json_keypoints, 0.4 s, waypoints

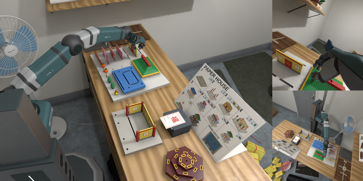R 578 -626 147, 34 6 -94, 24 -97 3, 16, tips 15 32 124, 23 62 125, 7 63 125. Base. Camera -580 -408 928, 69 -13 -72, -17 -99 1
{"arm": {"points": [537.7, -632.4, 259.5, 573.9, -608.3, 146.3, 582.4, -642.8, 147.2], "thumb": [15.1, 31.8, 124.4], "index": [23.5, 61.9, 125.3], "middle": [6.7, 62.7, 125.5]}, "base": [0.0, 0.0, 0.000]}

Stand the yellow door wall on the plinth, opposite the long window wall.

{"arm": {"points": [537.2, -631.7, 259.1, 574.5, -607.7, 146.2, 583.0, -642.8, 147.3], "thumb": [15.1, 31.6, 124.4], "index": [23.5, 62.0, 125.3], "middle": [6.6, 62.8, 125.5]}, "base": [82.7, 0.6, 0.015]}
